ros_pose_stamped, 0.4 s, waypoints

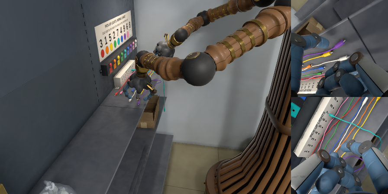R 709 -212 1143, 65 -33 -68, -66 18 -72, 0, tips 0 25 139, 17 0 179, 0 -23 92, -16 0 179. L 741 137 1034, 25 -26 -93, -17 94 -30, 0, tips 0 -26 136, 44 0 176, 0 22 90, -44 0 176. Base. Camera 399 1190 1641, 24 -84 -48, -97 -24 -5
right_pose: {position: {x: 0.7087, y: -0.2121, z: 1.1434}, orientation: {x: -0.533, y: 0.746, z: -0.353, w: 0.186}}
right_gripper: {position: 0.0000}
right_thumb: {thumb_x: 0.0000, thumb_y: 0.0254, thumb_z: 0.1389}
right_index: {index_x: 0.0173, index_y: 0.0001, index_z: 0.1786}
right_middle: {middle_x: 0.0000, middle_y: -0.0225, middle_z: 0.0918}
right_ring: {ring_x: -0.0164, ring_y: 0.0004, ring_z: 0.1793}
left_pose: {position: {x: 0.7410, y: 0.1368, z: 1.0340}, orientation: {x: -0.101, y: 0.978, z: -0.144, w: 0.111}}
left_gripper: {position: 0.0000}
left_thumb: {thumb_x: 0.0000, thumb_y: -0.0256, thumb_z: 0.1364}
left_index: {index_x: 0.0437, index_y: 0.0001, index_z: 0.1758}
left_middle: {middle_x: 0.0005, middle_y: 0.0225, middle_z: 0.0896}
left_ring: {ring_x: -0.0440, ring_y: 0.0003, ring_z: 0.1764}
base: {forward: 0.0000, left: 0.0000, turn_left: 0.000}

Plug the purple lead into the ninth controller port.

right_pose: {position: {x: 0.7088, y: -0.2121, z: 1.1434}, orientation: {x: -0.533, y: 0.746, z: -0.353, w: 0.186}}
right_thumb: {thumb_x: 0.0000, thumb_y: 0.0267, thumb_z: 0.1369}
right_index: {index_x: 0.0166, index_y: 0.0001, index_z: 0.1791}
right_middle: {middle_x: 0.0000, middle_y: -0.0227, middle_z: 0.0937}
right_ring: {ring_x: -0.0163, ring_y: 0.0004, ring_z: 0.1789}
left_pose: {position: {x: 0.7407, y: 0.1371, z: 1.0238}, orientation: {x: -0.101, y: 0.978, z: -0.144, w: 0.111}}
left_thumb: {thumb_x: 0.0000, thumb_y: -0.0296, thumb_z: 0.1294}
left_index: {index_x: 0.0356, index_y: 0.0000, index_z: 0.1725}
left_middle: {middle_x: 0.0005, middle_y: 0.0225, middle_z: 0.0943}
left_ring: {ring_x: -0.0360, ring_y: 0.0003, ring_z: 0.1731}
base: {forward: 0.0000, left: -0.0001, turn_left: 0.000}
